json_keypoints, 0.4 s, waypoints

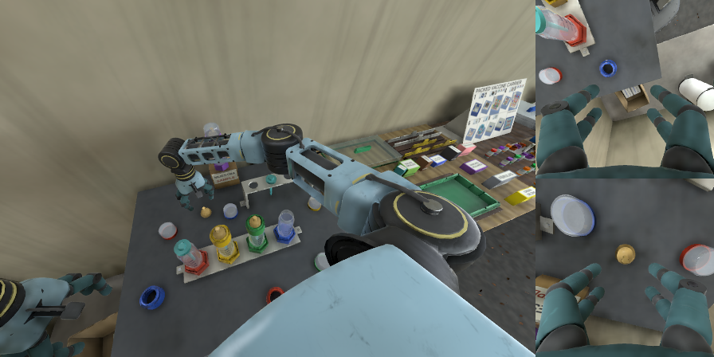R 567 -89 79, 0 0 -100, 1 100 0, 61, tips 19 -38 131, 19 39 131, -19 38 131, -19 -38 131. L 345 199 221, 0 0 -100, -78 63 0, 66, tips 19 41 131, 19 -41 131, -19 -41 131, -19 41 131. Base. Camera 115 -48 630, 51 -42 -76, -63 -78 0
{"right": {"points": [567.9, -88.6, 199.2, 567.3, -129.3, 79.3, 567.7, -48.2, 79.2], "thumb": [18.7, -38.3, 131.2], "index": [18.6, 38.9, 131.2], "middle": [-18.6, 37.8, 131.1], "ring": [-18.6, -37.9, 131.2]}, "left": {"points": [344.7, 199.8, 340.7, 311.5, 226.3, 220.6, 378.1, 172.2, 220.9], "thumb": [18.8, 41.1, 131.0], "index": [18.6, -40.9, 130.8], "middle": [-18.6, -41.4, 131.2], "ring": [-18.6, 40.8, 130.9]}, "base": [0.0, 0.0, 0.000]}

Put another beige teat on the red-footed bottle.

{"right": {"points": [567.5, -88.9, 179.2, 567.1, -117.5, 59.2, 567.8, -60.0, 59.3], "thumb": [18.7, -26.3, 131.2], "index": [18.6, 26.9, 131.2], "middle": [-18.6, 25.8, 131.1], "ring": [-18.6, -25.9, 131.2]}, "left": {"points": [344.6, 199.2, 340.9, 311.4, 225.7, 220.7, 378.1, 171.5, 221.0], "index": [18.6, -41.2, 131.6], "middle": [-18.6, -41.3, 131.3], "ring": [-18.6, 40.9, 130.8]}, "base": [0.1, 0.1, 0.000]}
